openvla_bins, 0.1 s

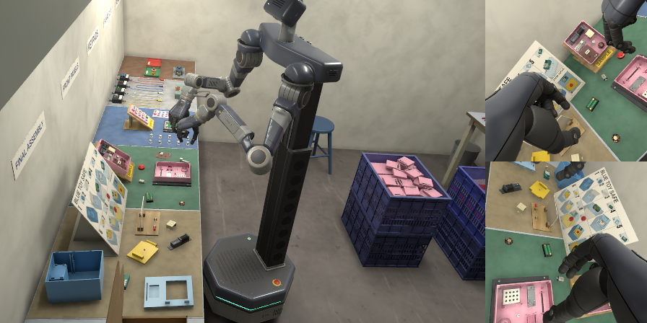R -290 -146 1988, -13 84 53, -44 43 -79, 53, tips 15 -6 125, 21 62 125, 4 63 125, -10 40 66, -21 38 62. L -238 -89 1816, -12 84 54, 97 20 -10, 18, tips 15 -24 124, 15 -70 126, 6 -43 74, -10 -40 66, -21 -39 59. Base. Camera 1255, 13 -84 -53

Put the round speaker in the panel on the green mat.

128 128 129 128 128 128 141 128 128 128 128 128 128 128 128 128 128 128 128 128 128 128 128 127 129 128 128 128 47 128 128 128 128 128 128 128 128 128 128 128 128 128 128 128 129 134 125
